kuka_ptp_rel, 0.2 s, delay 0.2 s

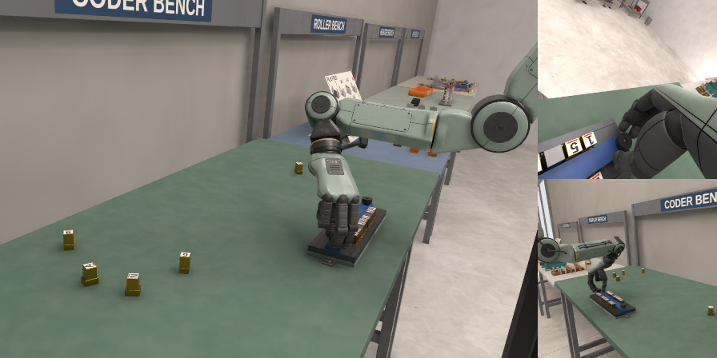R joints 55 20 72 34 -109 -114, 408 -304 912, 1 0 -100, 42 91 0, 32, tips 19 31 148, 31 82 150, 8 82 150, -14 48 79. Torso joints 825. Base. Camera 1103 350 1323, -59 -75 -31, -80 59 9

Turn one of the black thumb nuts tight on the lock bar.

PTP_REL {A1 0.03, A2 -0.14, A3 0.29, A4 0.03, A5 -0.10, A6 0.03}
GRIP(23.9)
SET_thumb({thumb_x 0.3, thumb_y 4.4, thumb_z 0.6})
SET_index({index_x 0.0, index_y -5.1, index_z 0.0})
SET_middle({middle_x -0.8, middle_y -5.1, middle_z -0.7})
